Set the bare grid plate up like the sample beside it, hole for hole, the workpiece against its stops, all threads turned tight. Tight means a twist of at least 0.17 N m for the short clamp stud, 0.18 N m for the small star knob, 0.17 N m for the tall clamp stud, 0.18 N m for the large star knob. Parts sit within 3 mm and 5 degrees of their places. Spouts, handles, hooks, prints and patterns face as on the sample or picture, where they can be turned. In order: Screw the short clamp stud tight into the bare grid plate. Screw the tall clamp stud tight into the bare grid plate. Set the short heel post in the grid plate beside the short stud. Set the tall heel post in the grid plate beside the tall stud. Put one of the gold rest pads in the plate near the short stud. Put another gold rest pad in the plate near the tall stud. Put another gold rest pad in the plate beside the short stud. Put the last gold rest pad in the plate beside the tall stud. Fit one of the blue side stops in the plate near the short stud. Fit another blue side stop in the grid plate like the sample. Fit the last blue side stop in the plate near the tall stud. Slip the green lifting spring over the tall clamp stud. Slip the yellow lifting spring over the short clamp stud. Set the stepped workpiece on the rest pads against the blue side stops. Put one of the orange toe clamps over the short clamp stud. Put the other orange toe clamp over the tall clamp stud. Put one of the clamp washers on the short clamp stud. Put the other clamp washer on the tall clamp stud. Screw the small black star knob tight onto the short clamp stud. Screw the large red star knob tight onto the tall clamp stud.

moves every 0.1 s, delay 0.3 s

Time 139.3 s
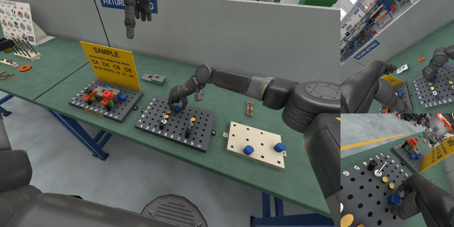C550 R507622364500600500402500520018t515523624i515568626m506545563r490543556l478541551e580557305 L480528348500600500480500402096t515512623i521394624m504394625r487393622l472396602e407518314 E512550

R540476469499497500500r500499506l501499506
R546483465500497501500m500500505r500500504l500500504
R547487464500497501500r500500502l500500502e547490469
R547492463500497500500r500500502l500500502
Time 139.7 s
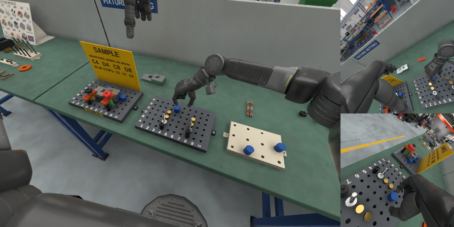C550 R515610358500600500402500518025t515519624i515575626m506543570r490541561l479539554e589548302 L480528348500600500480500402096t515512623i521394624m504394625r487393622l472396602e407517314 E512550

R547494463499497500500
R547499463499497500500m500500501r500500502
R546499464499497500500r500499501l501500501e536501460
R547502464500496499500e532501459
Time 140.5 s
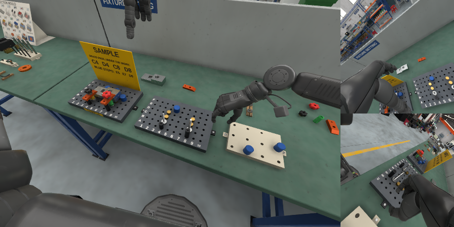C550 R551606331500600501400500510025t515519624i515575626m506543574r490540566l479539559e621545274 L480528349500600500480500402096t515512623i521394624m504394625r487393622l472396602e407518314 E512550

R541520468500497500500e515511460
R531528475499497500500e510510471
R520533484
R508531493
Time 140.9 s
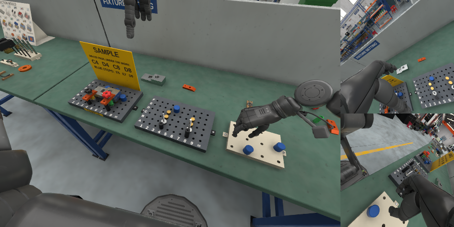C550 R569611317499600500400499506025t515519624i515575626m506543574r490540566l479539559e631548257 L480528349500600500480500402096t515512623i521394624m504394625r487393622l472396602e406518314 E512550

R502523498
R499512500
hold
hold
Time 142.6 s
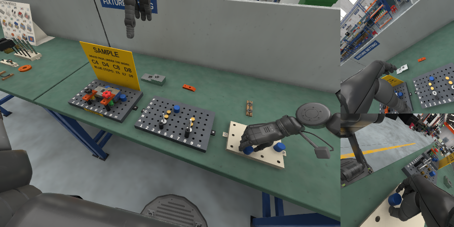C550 R576625312499600499400500503024t515519624i515574626m506543574r490540566l479539559e633554250 L480528349500600500480500402096t515512623i521394624m504394625r487393622l472396602e407518314 E512550

Rt500501500i500498500
Rt500506499i501493499m500500499
Rt501512497i502487496m500500497r500500497l500500498
Rt501517495i503481494
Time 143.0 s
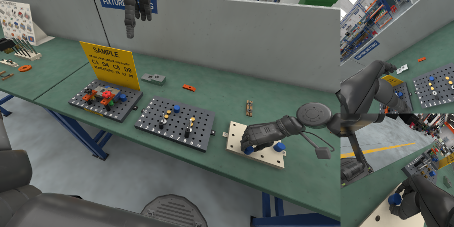C550 R576625312500600500400500503016t515524624i515567626m507543574r490540566l479539559e633553249 L480528349500600500480500402096t515512623i521394624m504394625r487393622l472396602e407518314 E512550

R499498500m500500497r500500497l501500497
R499489499t502517496m500500497r500500497l501501497
R498480500m500500497r500500497
R492474506500499500500t501515497i502485496m500500497r500500497l500500498
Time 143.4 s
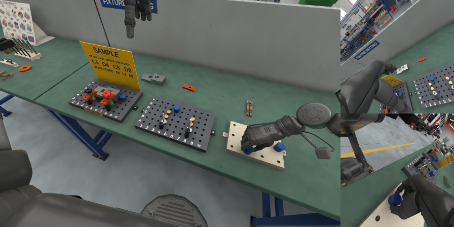C550 R576625312500600500400500503014t515525624i515565625m507543572r490540564l479539558e633553249 L480528349500600500480500402096t515512623i521394624m504394625r487393622l472396602e407518314 E512550

R484474513500498500500t501513497i502486496m500500497r500500497l500500498
R471478524500497500500t501515496i502485495m500500497l500500498e489490533
R462482532500496500500t501517496i503483495m500500497r500501498l500501498e483490544
R455487537500496500500t501518495i503482494m500500497r500501498l500501498e477493551
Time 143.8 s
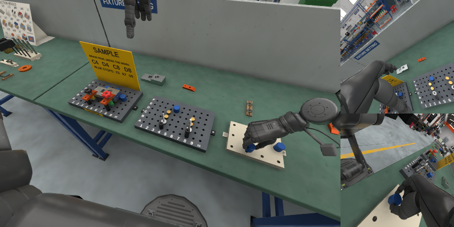C550 R575619313500600500400500503014t515525624i515565625m507543568r490540560l479540555e633552249 L480528349500600500480500402096t515512623i521394624m504394625r487393622l472396602e406518315 E512550

R455490537500496500500m500501498e473497550
R454493537500496500500t501515496i502485496m500501498r499501499l500501499e469498549
R455494537500496500500t501513497i502487497l500501499e465498547
R455497536500497500500t501515496i502485495m500501499r499501499e461501546
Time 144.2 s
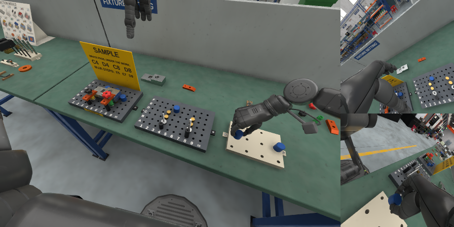C550 R562612324500600500400500498014t515525624i515565625m507543565r491540558l479540552e627549265 L480528349500600500480500402096t515512623i521394624m504394625r487393622l472396602e407518314 E512550

R455498536501497500500t501516496i503483495r500502499e458503543
R454501536501496500500t501517495i503482494e456507538
R455503537501496501500e450508538
R458509535501496501500
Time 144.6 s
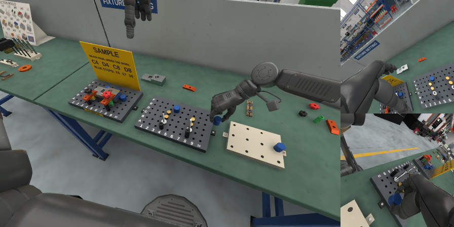C550 R545610339500600499400500493015t515525624i515565626m507544563r490541557l478542551e614548284 L480528349500600500480500402096t515512623i521394624m504394625r487393622l472396602e407517314 E512550

R464514530501497500500
R475516520
R488516510501499500500
R498511502
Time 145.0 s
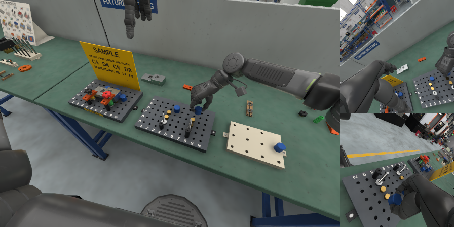C550 R527612353500600499401500488015t515525624i515565625m507545563r490543556l478542551e595551298 L480528348500600500480500402096t515512623i521394624m504394625r487393622l472396602e407517314 E512550

R501504499t501512497i501488496
Rt501508499i501492498
hold
Rm500500501
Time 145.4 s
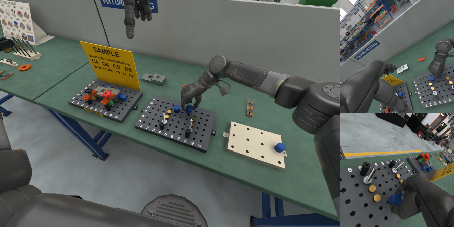C550 R521618359500600499401500486015t515525624i515565625m507545563r490543556l478542551e586556302 L480528348500600500480500402096t515512623i521394624m504394625r487393622l472396602e407517314 E512550

hold
hold
R502498498
hold
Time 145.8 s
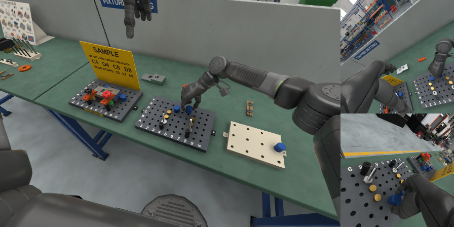C550 R520619359500600500401500486016t515524625i515565625m507545563r490543556l478542551e586556303 L480528348500600500480500402096t515512623i521394624m504394625r487393622l472396602e407517314 E512550

hold
hold
R500499499
R500501499
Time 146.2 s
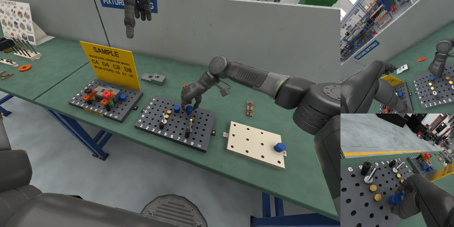C550 R521619359500600500401500486016t515524625i515566626m507545563r490543556l478542551e586556302 L480528348500600500480500402096t515512623i521394624m504394625r487393622l472396602e407517314 E512550

R500503498
R500504498
R500504498
R500504499
R500504499
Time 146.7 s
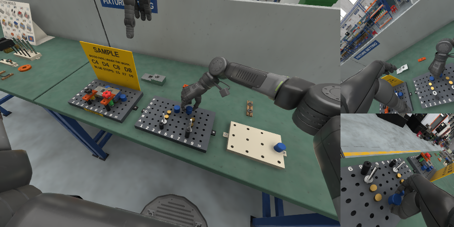C550 R521619359500600500401500486016t515524625i515566626m507545563r490543556l478542551e586557303 L480528348500600500480500402096t515512623i521394624m504394625r487393622l472396602e407517314 E512550

R500504499
R501504499
R501505499
R500505499
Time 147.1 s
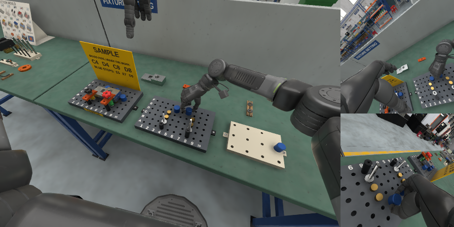C550 R520622359500600500401500486016t515524625i515565625m507545563r490543556l478542551e585558303 L480528348500600500480500402096t515512623i521394624m504394625r487393622l472396602e407517314 E512550

R500503499
Rt501510498i501491498r500500501l500500501
Rt500512497i501490497
Rt500513497i501488497r499500500
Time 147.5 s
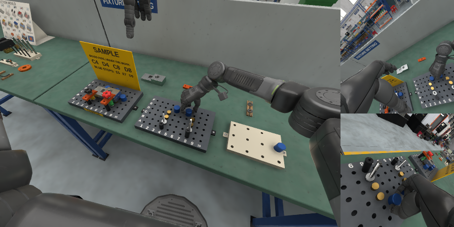C550 R520624359500600500401500486016t516524625i515565625m507545563r490543556l478542551e585559303 L480528348500600500480500402096t515512623i521394624m504394625r487393622l472396602e407517314 E512550

Rt501515496i502486496m500500499r500500499
Rt500509498i501491498
Rt500501500i500499500m500500501r501500500
Rt500499500i500501500m500500501
Rt500498500i500502500
R501496499t500498500i500502500e499495502
R501487499t500498500i500503500
R505478497t500495500i500507500m500499503r499499502l500500501
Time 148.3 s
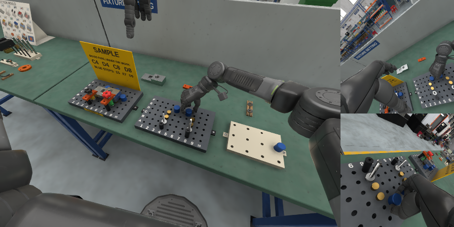C550 R520624359500600500401500486017t516523625i515566626m507545564r491543556l478542552e585560303 L480528349500600500480500402096t515512623i521394624m504394625r487393622l472396602e407518314 E512550

R514475491t499496500m500499506r499499504l501497503
R527477485500501500500t499498500l500499503
R540481479500502500500m499500506r500497504l501497504e540486479
R548484476500503500500m499500505r500499505e544487474
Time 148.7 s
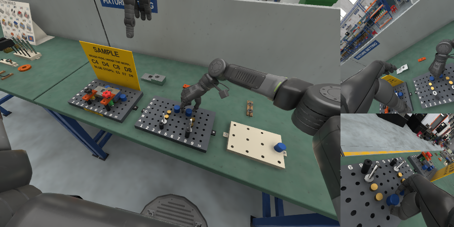C550 R521620358500600500401500486022t516521625i515570626m507545564r491542557l478542552e586556302 L480528348500600500480500402096t515512623i521394624m504394625r487393622l472396602e407517314 E512550

R551486474500503500500r500499505l501499503e543489471
R551488473499503500500m500500502e542492466
R552490473499503500500m500500501e539493464
R552492473499503500500l500500501e535496464
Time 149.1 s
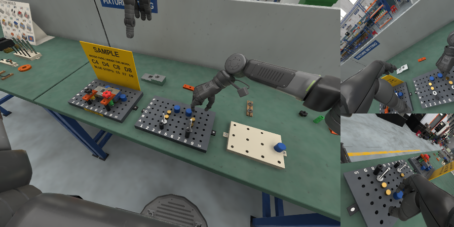C550 R534612352500600501401500488026t515519625i515575626m506544572r490540562l479538556e600551295 L480528348500600500480500402096t515512623i521394624m504394625r487393622l472396602e407517314 E512550

R552493473500502500500l500500501e533496461
R552494473500502500500l500500501
R552495473500503500500
R552497473499503500500
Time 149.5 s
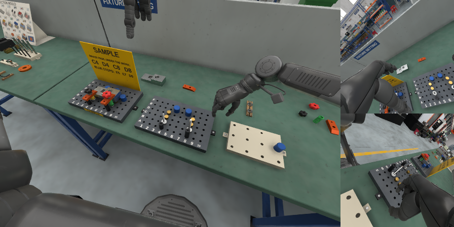C550 R554609342500600500400500492026t515519625i515575626m506543574r490540565l479539558e616549281 L480528348500600500480500402096t515512623i521394624m504394625r487393622l472396602e407518314 E512550

R551499473499503500500e520501461
R551501473e517500462
R552504473500503499500e514501465
R550508474500503499500e512504465
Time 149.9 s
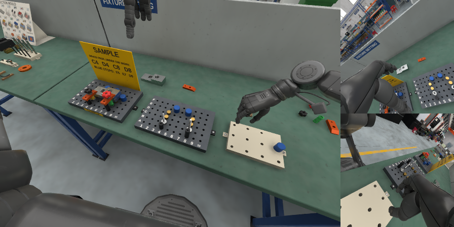C550 R575607332500600501400500496026t515519625i515575626m506543574r490540566l478539559e627549265 L480528349500600500480500402096t515512623i521394624m504394625r487393622l472396602e406518314 E512550

R548514475500503499500e509504469
R542522478499502500500
R529529485500502500500
R515534491
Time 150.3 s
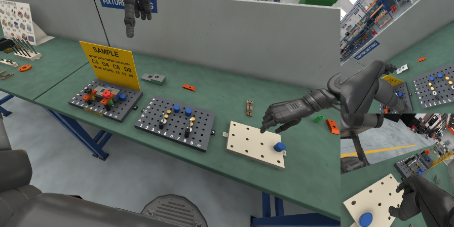C550 R595609321500600501400500500026t515519625i515575626m506543574r490540566l478539559e633549251 L480528349500600500480500402096t515512623i521394624m504394625r487393622l472396602e407517314 E512550

R505529496500501499500
R501519499
R499509500
hold
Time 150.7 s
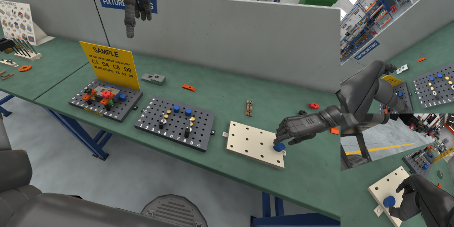C550 R608620315499600500400499503026t515519625i515575626m506543574r490540566l478539559e634553244 L480528349500600500480500402096t515512623i521394624m504394625r487393622l472396602e406517315 E512550

hold
hold
hold
hold
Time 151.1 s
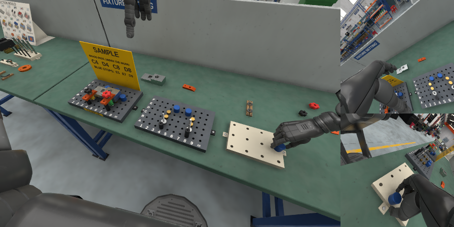C550 R608625315500600500400500503026t515519625i515575626m506543574r490540566l478539559e634554245 L480528349500600500480500402096t515512623i521394624m504394625r487393622l472396602e406517314 E512550

R498498500
R497498500
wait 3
R500499499t500505500i500494500
R500499498t500506500
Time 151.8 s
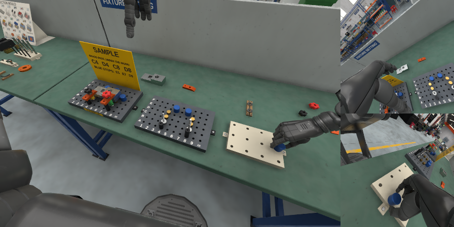C550 R608625315500600500400500503026t515519625i515575626m506543574r490540566l478539559e634554245 L480528349500600500480500402096t515512623i521394624m504394625r487393622l472396602e406517314 E512550

Ri500494500
Rt500505500i500493500
Rt500505500i500494500
Rt500501500i500498500
Rt501507498i501493498
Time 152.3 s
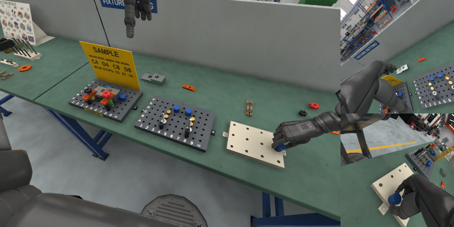C550 R608625315500600500400500503018t515524625i515570626m506543574r490540566l478539559e634554245 L480528349500600500480500402096t515512623i521394624m504394625r487393622l472396602e406517314 E512550

Rt501513496i502486495m500500497r500500497l501501498
Rt502518495i503482494
R499497500m500500497r500500497l501501497
R499489499t501518495m500500497r500500497l501500498
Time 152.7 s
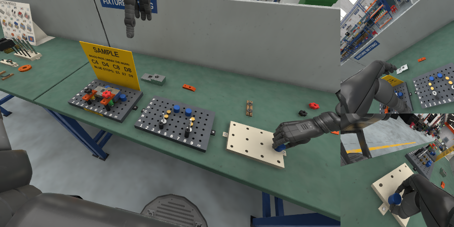C550 R608625315500600500400500503015t515525625i515567626m506544574r490540566l478539559e634554245 L480528349500600500480500402096t515512623i521394624m504394625r487393622l472396602e406517314 E512550

R498480500m500500497l500500498
R490475503500505500500m500500497r500500497l500500498
R481475508500510500500
R468480512500515500500t502518495m500500497r500501497l500501498e500493501
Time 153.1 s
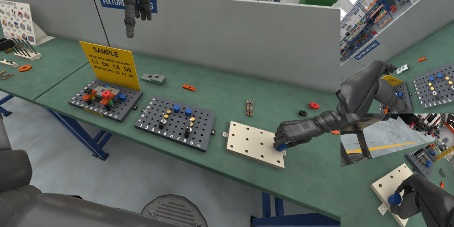C550 R608623314500600500400500503014t515526624i516566625m506544570r490540562l479540556e634554244 L480528349500600500480500402096t515512623i521394624m504394625r487393622l472396602e406517314 E512550

R460486516500518500500e499493505
R454491518500520500500e499494506
R453493518500520500500t503517495m500501497r500501498l500501498e498495510
R454494518500520500500e497495513
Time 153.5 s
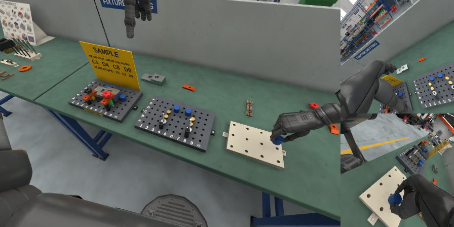C550 R600615318500600500402500518014t515526624i516566625m506544566r490540559l479540553e635552243 L480528349500600500480500402096t515512623i521394624m504394625r487393622l472396602e406518315 E512550

R454495518501520501500e495493518
R454497518501521501500i501483495r500501499
R453498518500521500500
R453498518500521500500
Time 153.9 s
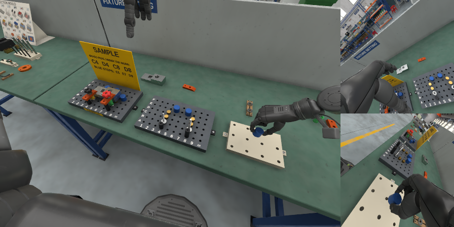C550 R582613326501600500410501543014t516526624i516566625m506545563r490541557l478541551e634549247 L480528349500600500480500402096t515512623i521394624m504394625r487393622l472396602e407518314 E512550

R453498518500520500500
R454499518501520501500
R454500518500521501500
R454502518500521500500e474496543
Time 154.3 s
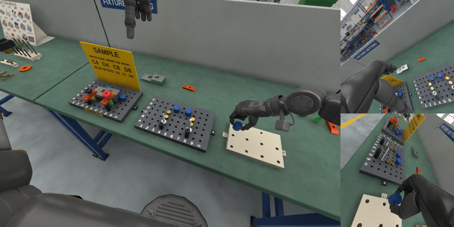C550 R564613333500600500425501566014t516526624i515566625m506545563r490542556l478541551e630546258 L480528349500600500480500402096t515512623i521394624m504394625r487393622l472396602e406518314 E512550

R455503518500521500500e470500543 Le499501500
R456505518501520500500e467505541 Le500500500
R459506517501520501500e468510537
R470510512501515500500e472512529
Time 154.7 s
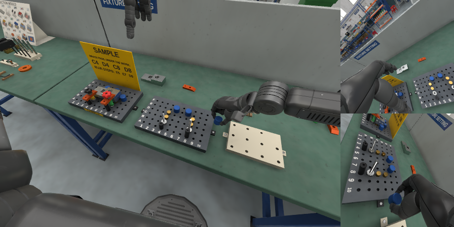C550 R547613340500600499445501584014t516526624i515566625m506545563r490542556l478541551e622543273 L480528349500600500480500402096t515512623i521394624m504394625r487393622l472396602e407517314 E512550

R482512506500510500500
R494508502500505500500t500517496i503483495r499501499
R499503499
hold
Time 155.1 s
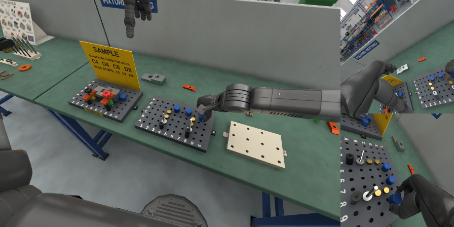C550 R533617346500600500466500594014t516526624i515566625m506545563r490542556l478541551e610546287 L480528348500600500480500402096t515512623i521394624m504394625r487393622l472396602e407518314 E512550

hold
hold
hold
hold
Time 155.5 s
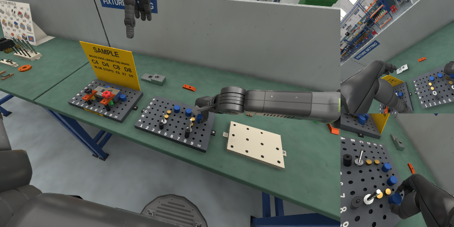C550 R532619347500600500469500595014t515526624i515566625m506545563r490543556l478542551e608548289 L480528348500600500480500402096t515512623i521394624m504394625r487393622l472396602e407517314 E512550

R501500499
R502500499
hold
hold
hold
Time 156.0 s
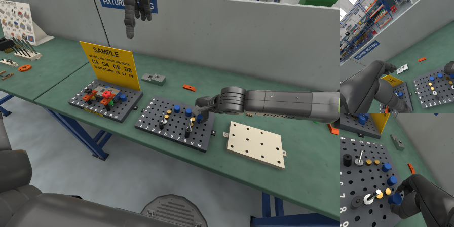C550 R532619347500600500469500595014t515526624i515566625m506545563r490543556l478542551e608548289 L480528349500600500480500402096t515512623i521394624m504394625r487393622l472396602e407518314 E512550

hold
R499500499
R499502499
R499503499
R500503499
R500503499501500500500
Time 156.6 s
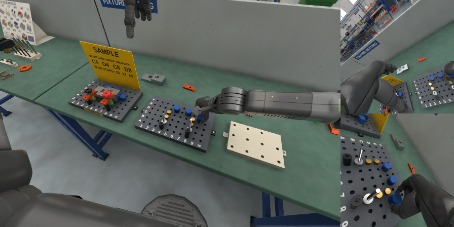C550 R532619347500600500468500595014t515526624i515566625m506545563r490543556l478542551e608548289 L480528349500600500480500402096t515512623i521394624m504394625r487393622l472396602e407518314 E512550

R500503499
R500504499
R500506499
R500508499
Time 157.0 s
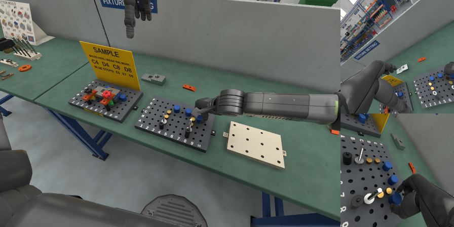C550 R532621347500600500469500595014t515526624i515566625m506545563r490543556l478542551e608550289 L480528349500600500480500402096t515512623i521394624m504394625r487393622l472396602e407518314 E512550

R501499499
Rt502517495
hold
hold
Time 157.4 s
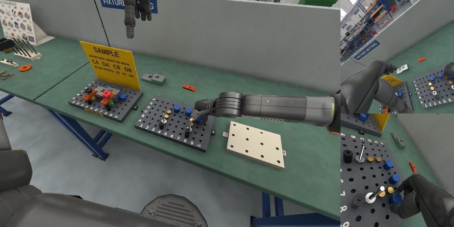C550 R532623347500600500469500595014t515526624i515566625m506545563r490543556l478542551e608551290 L480528349500600500480500402096t515512623i521394624m504394625r487393622l472396602e407518315 E512550

hold
hold
R500500499
R500502499
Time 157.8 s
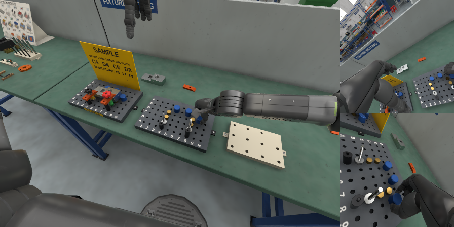C550 R532621347500600500469500595014t515526624i515566625m506545563r490543556l478542551e608550289 L480528348500600500480500402096t515512623i521394624m504394625r487393622l472396602e407517314 E512550

R500504499
R500505499
R500505499
R500503499
hold
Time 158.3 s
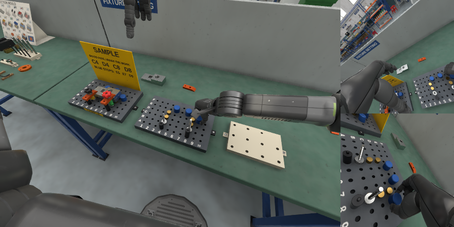C550 R532622347500600500469500595014t515526624i515566625m506545563r490543556l478542551e608551289 L480528349500600500480500402096t515512623i521394624m504394625r487393622l472396602e407518314 E512550

hold
Rt502513497i501487497
Rt501504499i501496499
Rt500499500i500501500
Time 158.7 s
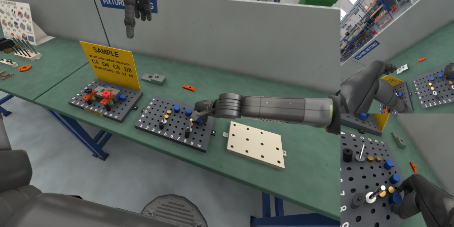C550 R532624347500600500468500595014t515526624i515566625m506545563r490543556l478542551e608552290 L480528349500600500480500402096t515512623i521394624m504394625r487393622l472396602e407518314 E512550

R500497499t500499500
R500489499t500498500i500502500
R500477499t500498500i500502500
R500463499t500495500i500506500m500500502r500499501l500499501e501476498
